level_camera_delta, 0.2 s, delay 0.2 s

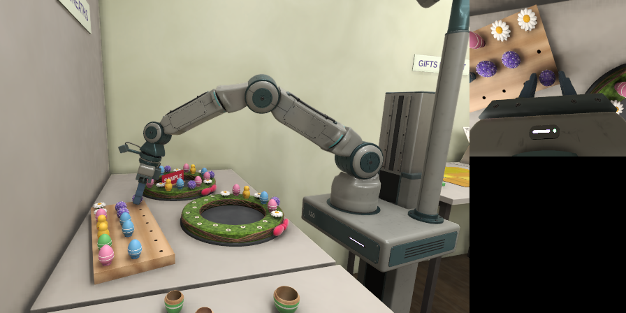R -311 313 845, -30 95 -8, -25 0 97, 44. Base. Camera 358, 1 19 98, 100 -3 0

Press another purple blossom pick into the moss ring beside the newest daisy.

R500501500500500500472
